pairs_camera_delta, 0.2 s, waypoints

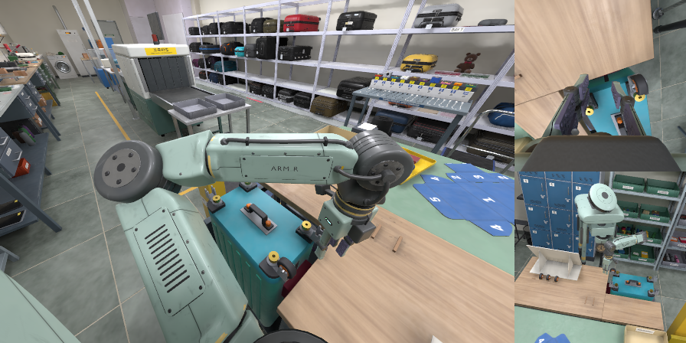R 168 178 404, -2 80 61, -93 22 -31, 38. Base. Head 26 37. Camera 502, 0 -80 -60

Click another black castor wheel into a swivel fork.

position x=+54 y=+13 z=-16 rotation rx=-0.5 ry=+6.3 rz=+4.1 | base forward=+0 left=+0 turn_left=+0.0 | head pan=-0.1 tilt=+0.0
